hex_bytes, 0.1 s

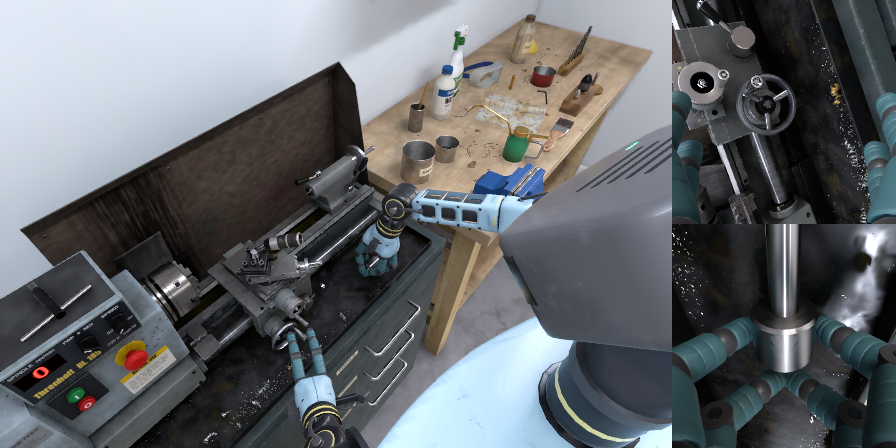R 61 823 612, -29 95 -7, 72 17 -67, 31, tips 19 -24 130, 19 24 131, -19 5 130, -19 -4 130. L -80 753 326, -27 50 82, 4 86 -51, 112, tips 19 66 131, 19 -66 131, -19 -66 131, -19 66 131. Camera 857, -2 73 68, 100 3 0

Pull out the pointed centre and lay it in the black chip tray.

801802804800800800D978007D481880083483380082D8398007D383A800800800800800800000800800800800800800800800800800800800
